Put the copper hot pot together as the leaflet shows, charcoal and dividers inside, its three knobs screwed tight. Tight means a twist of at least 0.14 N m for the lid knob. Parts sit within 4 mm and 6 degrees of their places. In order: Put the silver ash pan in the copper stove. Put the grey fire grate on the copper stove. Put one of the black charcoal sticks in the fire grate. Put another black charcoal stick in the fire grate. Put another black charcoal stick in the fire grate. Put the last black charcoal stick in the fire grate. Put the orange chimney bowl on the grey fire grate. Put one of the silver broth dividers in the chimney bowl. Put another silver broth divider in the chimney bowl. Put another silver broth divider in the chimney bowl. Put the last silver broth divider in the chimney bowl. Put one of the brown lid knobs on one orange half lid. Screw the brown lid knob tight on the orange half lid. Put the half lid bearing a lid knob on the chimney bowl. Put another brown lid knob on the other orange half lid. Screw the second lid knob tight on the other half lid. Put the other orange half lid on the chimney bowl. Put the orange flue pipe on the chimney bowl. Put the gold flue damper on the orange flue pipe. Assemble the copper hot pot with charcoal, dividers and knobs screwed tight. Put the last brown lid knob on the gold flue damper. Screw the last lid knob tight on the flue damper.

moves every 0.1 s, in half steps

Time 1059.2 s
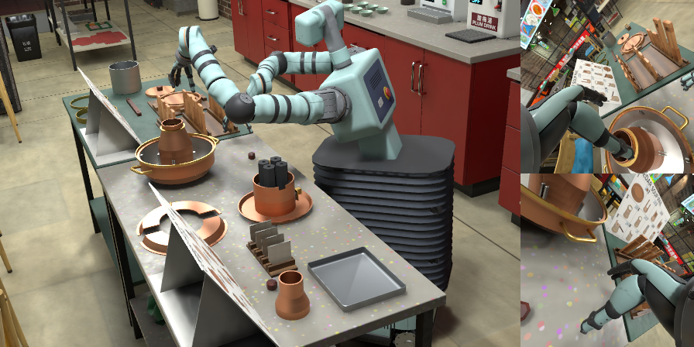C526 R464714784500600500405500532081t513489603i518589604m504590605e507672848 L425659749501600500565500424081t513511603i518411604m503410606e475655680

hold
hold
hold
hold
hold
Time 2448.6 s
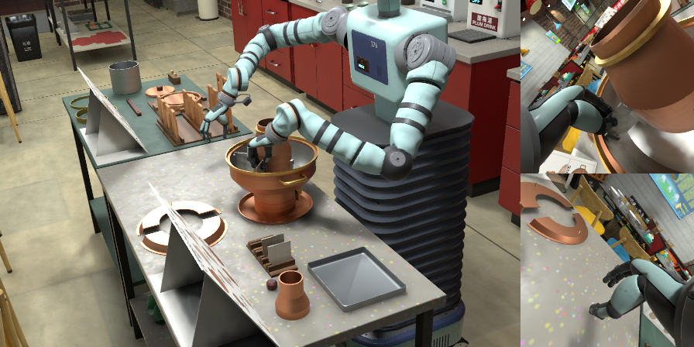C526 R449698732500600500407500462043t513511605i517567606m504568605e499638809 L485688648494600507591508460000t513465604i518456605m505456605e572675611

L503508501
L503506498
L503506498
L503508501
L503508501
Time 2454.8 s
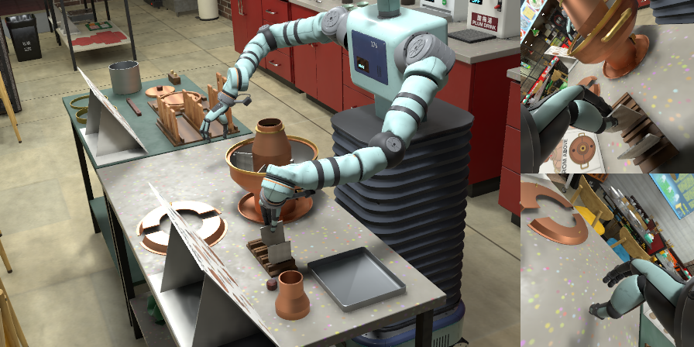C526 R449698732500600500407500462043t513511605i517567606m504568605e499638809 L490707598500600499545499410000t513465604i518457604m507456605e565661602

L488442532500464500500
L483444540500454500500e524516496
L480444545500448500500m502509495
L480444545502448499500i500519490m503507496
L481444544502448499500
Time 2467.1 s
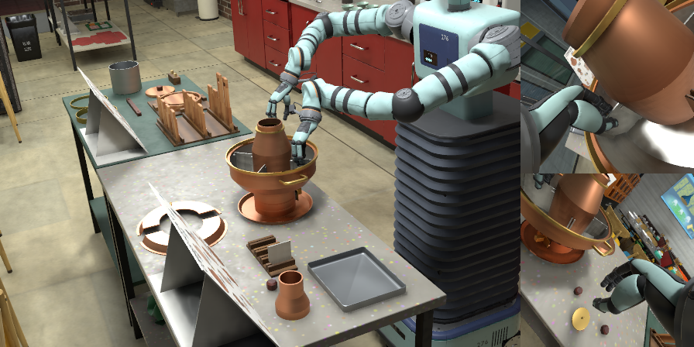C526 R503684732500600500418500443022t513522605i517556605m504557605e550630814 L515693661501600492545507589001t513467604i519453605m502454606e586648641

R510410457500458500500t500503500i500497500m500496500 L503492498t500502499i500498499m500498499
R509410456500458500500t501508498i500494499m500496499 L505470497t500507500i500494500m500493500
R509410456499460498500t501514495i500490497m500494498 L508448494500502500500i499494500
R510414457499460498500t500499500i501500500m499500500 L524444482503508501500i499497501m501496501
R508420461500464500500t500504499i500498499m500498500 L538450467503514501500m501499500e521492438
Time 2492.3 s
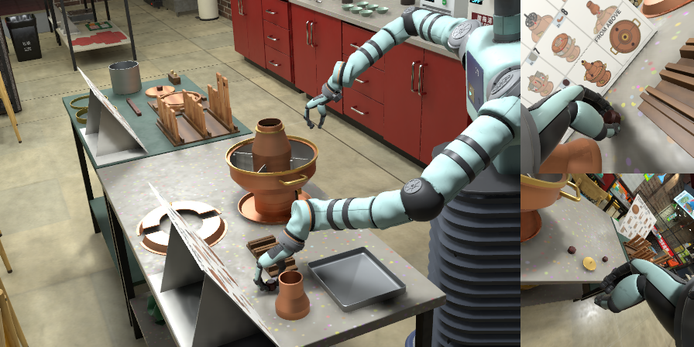C526 R532696738500600500408500538014t512526604i518553606m504553605e615620755 L488730567500600500596500528019t512475604i518443605m503444604e570660535

Lt503476490i499518494
Li499519494m500509497
hold
hold
L503472498
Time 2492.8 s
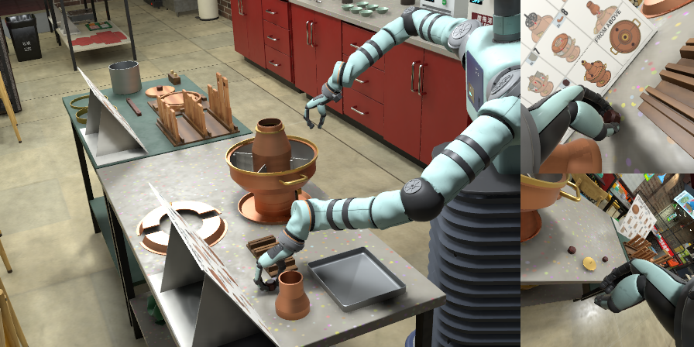C526 R532696738500600500408500538014t512526604i518553606m504553605e615620755 L488730567500600500596500528017t512474604i517443605m503445604e570660535

L504446495500498500500
L506436484500492500500
L508430473500486500500
L513424462500482500500
L515418451500474500500
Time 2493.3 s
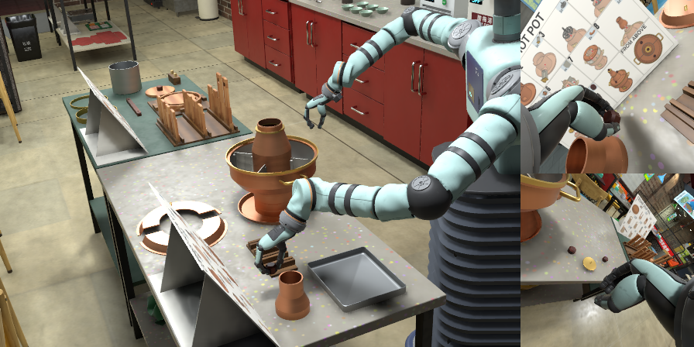C526 R532696738500600500408500538014t512526604i518553606m504553605e616620755 L490713561499600500593501538017t512474604i517443605m503445604e572654526

L517426436500466500500e507464464
L520440422499460498500
L525460411499454498500
L526474406500450500500
L526484403500450500500
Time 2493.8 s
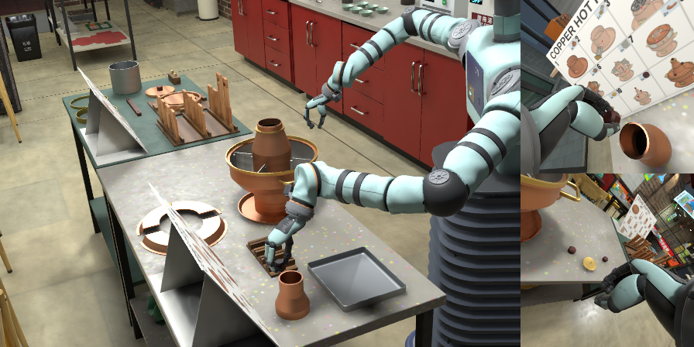C526 R532696738500600500408500538014t512526604i518553606m504553605e615620755 L495699540499600500571501570017t512474604i517443605m503445604e576647516

L528488402499448498500
L528486402499448498500
L528488402500448500500e511482483
L528488402500448500500
L528486402499450498500
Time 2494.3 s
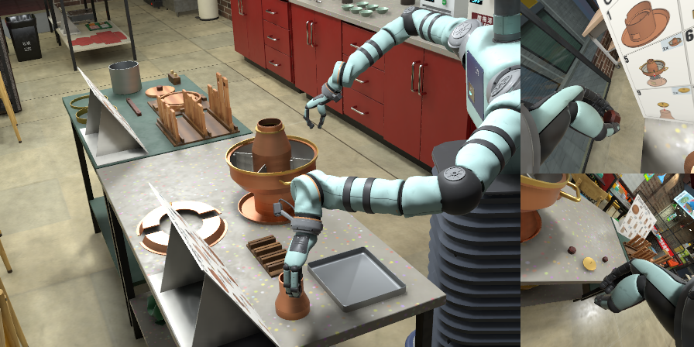C526 R532696738500600500408500538014t512526604i518553606m504553605e615620755 L502696513499600500529500596017t512474604i517443605m503445604e581642510

L526486403499450498500
L526486403500448500500
L527486407500450500500
L524486414500454500500
L520490433497466499500
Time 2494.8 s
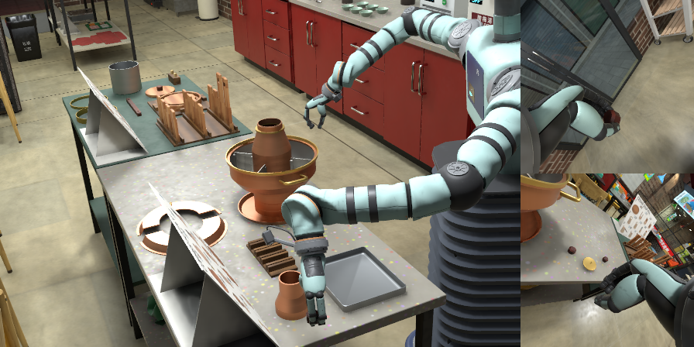C526 R532696738500600500408500538014t512526604i518553606m504553605e615620755 L509693486500600501482499598017t512474604i517443605m503445604e580639510

L514492457497478499500
L510494479498488501500
L506496494
Lt504477491i500519493
hold
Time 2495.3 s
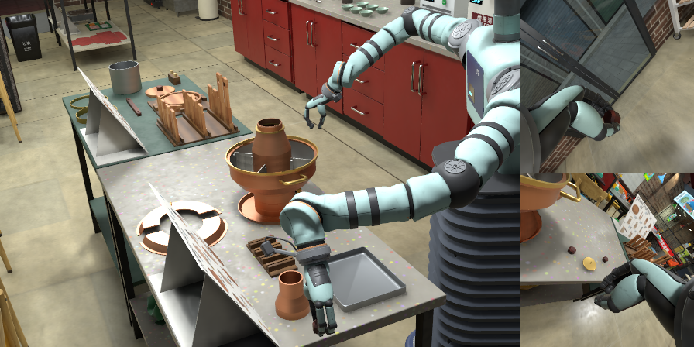C526 R532696738500600500408500538014t512526604i518553606m504553605e615620755 L511692480499600500471500596017t512474604i518443605m503445604e579639510

L501498502
hold
B501497498
B505488494
B511475489
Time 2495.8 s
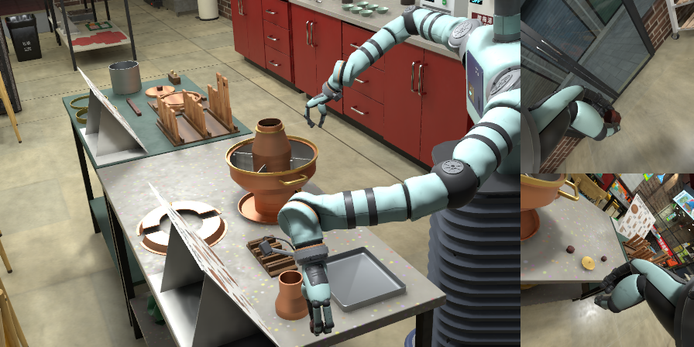C526 R532696739500600501408500539014t512526604i518553606m504553605e616620758 L510692481499600500472500596017t513474604i519444605m503446604e577639514

L501490512499500498500 B516464485
R498508516497500499500 B519455480
R499504510 L499492510 B521448477
B523445476
Lt505476491m500506498 B523447476
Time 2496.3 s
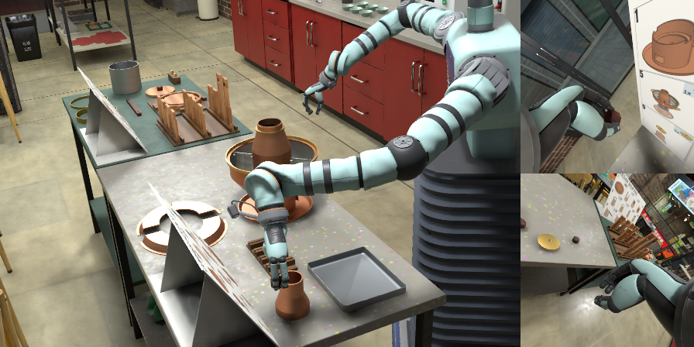C526 R533697777500600500411501546014t512526604i518553606m504553605e619620787 L490692522500600500480500598017t513474604i519444605m503446604e561639546

B520451478
B517459482
B513469486
B508481491
B504492496
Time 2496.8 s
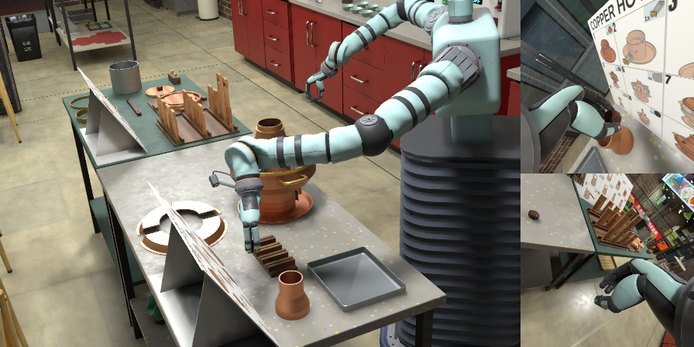C526 R537697805500600499414501552014t512526604i518553606m504553605e623619809 L478691553500600499486501599017t514474604i519443605m503446604e550639572

B508493496
B517486491
B526477486
B534469481
B540463478
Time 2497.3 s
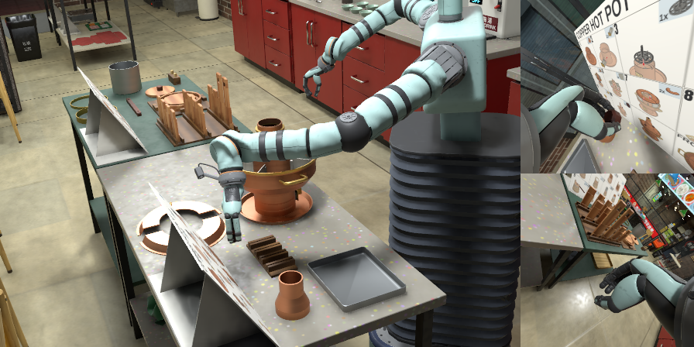C526 R535696820500600500417500555014t512526604i518553606m504553605e620620822 L465692571500600500490500600017t514474604i519443605m503446604e537639589

B543460476
B543461476
B541463477
B535468480
B527475484
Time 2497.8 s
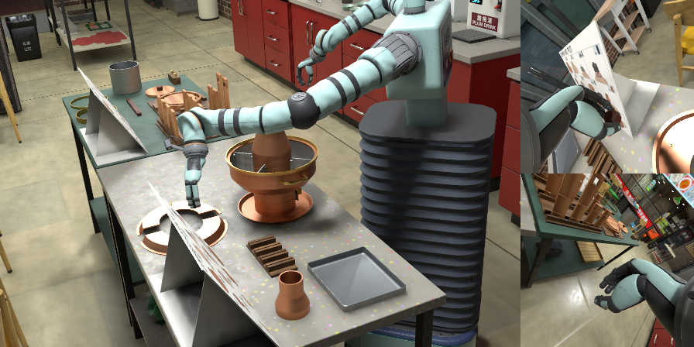C526 R532697856500600500422501562014t512526604i518553606m504553605e618620848 L440692613500600499499501600017t514474604i519443605m503446604e514639623

B518484490
B509493495
hold
hold
Lt503476490i497520492m501505498
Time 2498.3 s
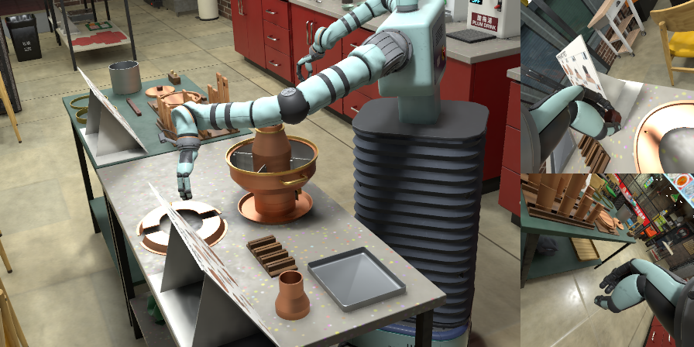C526 R532696862500600500423500564014t512526604i518553606m504553605e618619854 L436692621500600500501500600017t514474604i519443605m503446604e510639631

hold
hold
hold
hold
hold
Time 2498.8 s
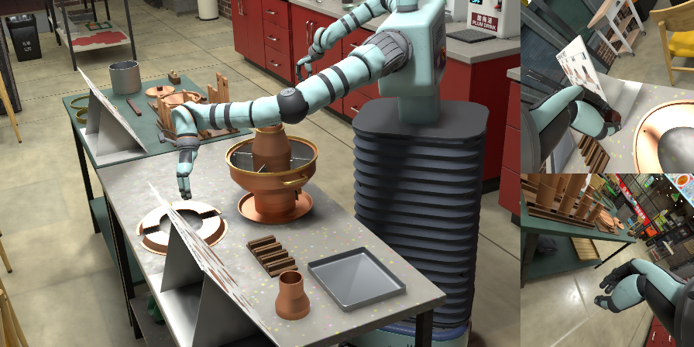C526 R532697863500600500423500564014t512526604i518553606m504553605e617620854 L435692622500600500501500600017t515475604i516443605m503447604e509639631

Lt501476490i501519493
R502498499
R500510500e501522502 L501508502e497518507
R501526502e504550502 L501526502e498544504
R503542501499500498500e507566503 L503540501499500498500e497564502
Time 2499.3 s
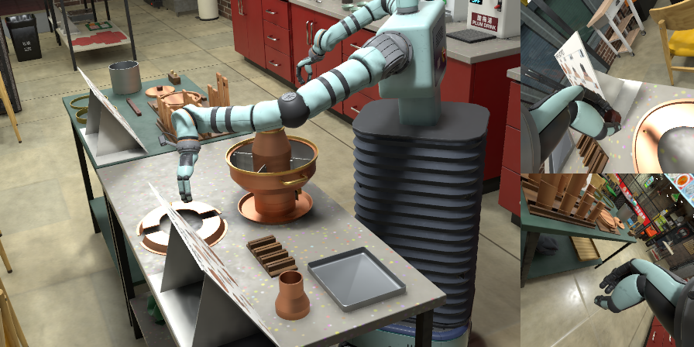C526 R532700862501600500423501564014t512526604i518553606m504553605e618625854 L436695622500600500501500600017t514475604i517443605m503446604e510643631

R502548499e505572504 L501548502e497570502
R502546499e505570504 L500546500e498570501
R502538499e505562504 L502538499e499568498
R503524501501500502500e506550506 L504524499501500502500t501476491e499564496
Re507534503 Le501546502
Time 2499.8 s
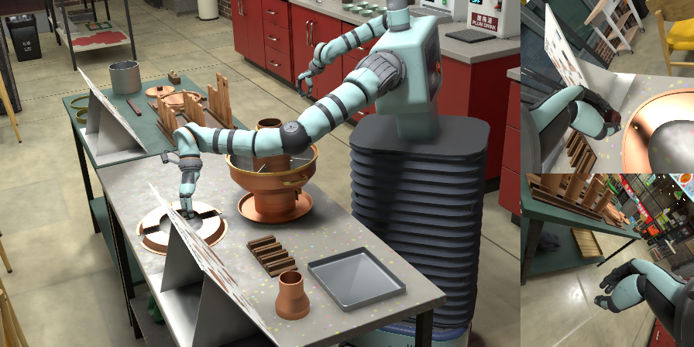C526 R532712862501600500423501564014t512526604i518553606m504553605e620642855 L435707622500600500501500600017t514475604i517443605m503446604e510663630

R502494499501500502500 L503494498
hold
hold
hold
hold
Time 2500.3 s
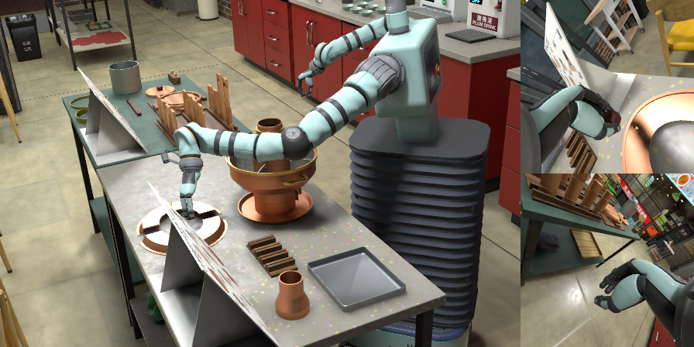C526 R532711862500600500423500564014t512526604i518553606m504553605e621643855 L436707622500600500501500600017t512475604i517444605m503446604e510665630

B497502497
L503498501 B491507490
B483512482
R507492493 B476517475
B469523468
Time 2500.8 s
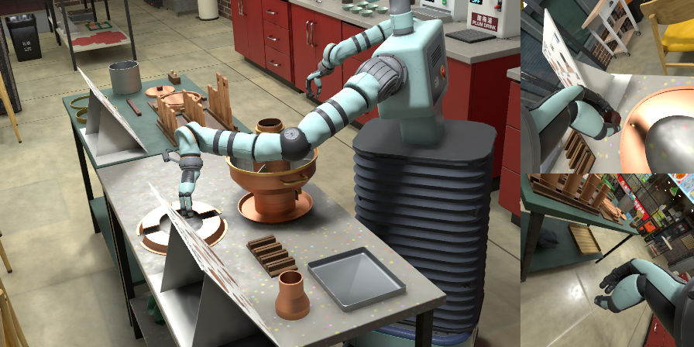C526 R544712859500600500427500568014t512526604i518553606m504553605e633643847 L435707624500600500506500600017t512475604i517444605m503446604e510665628

B463528461
B458532455
B455535450
B451538446
B448541444
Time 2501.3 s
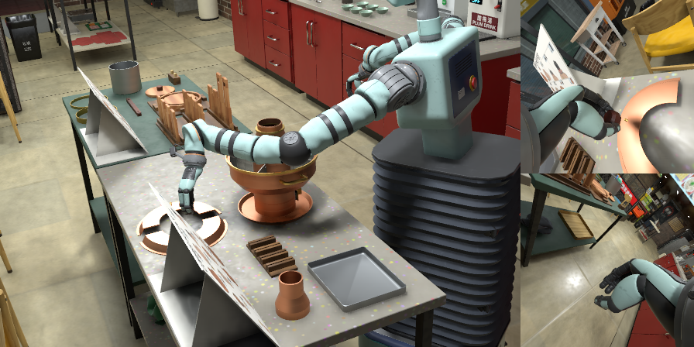C526 R584712841500600500440500580014t512526604i518553606m504553605e669643814 L435707630500600500524500597017t512475604i517444605m503446604e509665620

B447542443
B447541443
B448541444
B450539446
B453536449
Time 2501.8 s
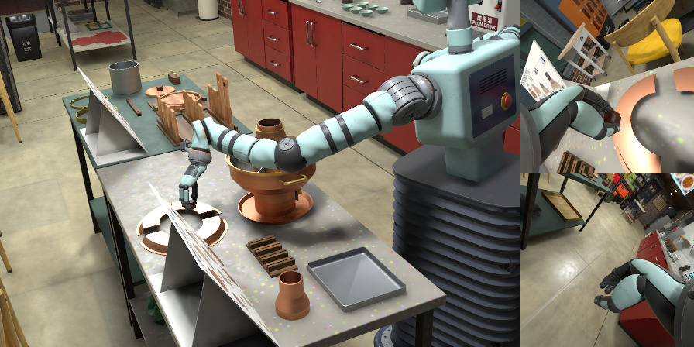C526 R627711810500600500459500591014t512526604i518553606m504553605e704644765 L436707635500600500544500590017t512475604i517444605m503446604e506665611

B457534453
B462530458
B467525465
B473520472
B480514479
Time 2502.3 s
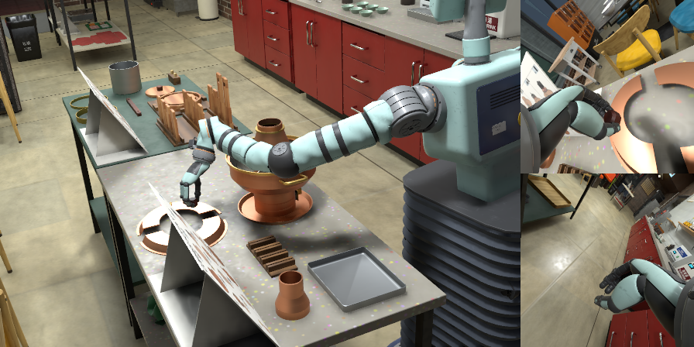C526 R652711783500600500473500596014t512526604i518553606m504553605e721644728 L437707640500600500557500582017t512475604i517444605m503446604e503665606

B488509487
hold
hold
hold
hold
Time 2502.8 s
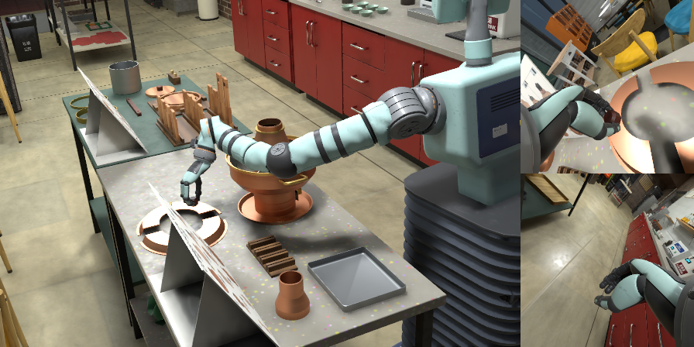C526 R655712780501600500475500597014t512526604i518553606m504553605e723644722 L437708641500600500559500581017t512475604i517444605m503446604e502665605

hold
hold
hold
hold
hold
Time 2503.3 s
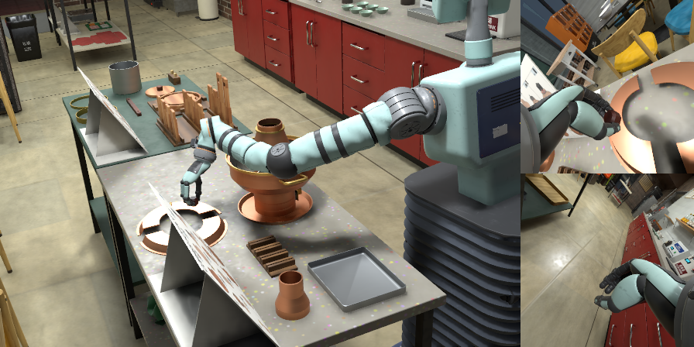C526 R656712779500600500475500597014t512526604i518553606m504553605e723643722 L437707641500600500559500581017t512475604i517444605m503446604e502665604

hold
L499510469500506500500
L496526440500514500500
L495534428500518500500
L494538430501516502500
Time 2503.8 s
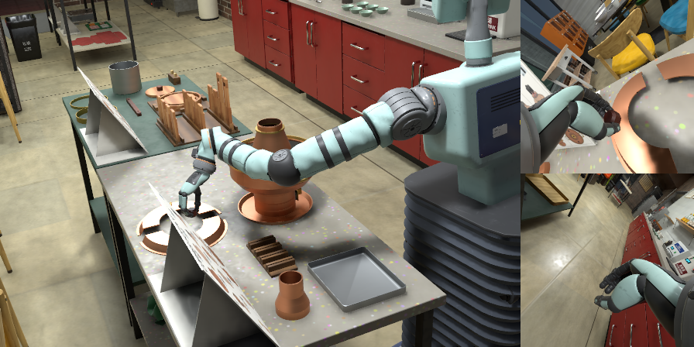C526 R656712779500600500475500597014t512526604i518553606m504553605e724643722 L436713631500600499566500575017t512475604i517444605m503446604e503665593

L495536446503512501500
L497528463502508499500
L501516483500504500500
hold
hold
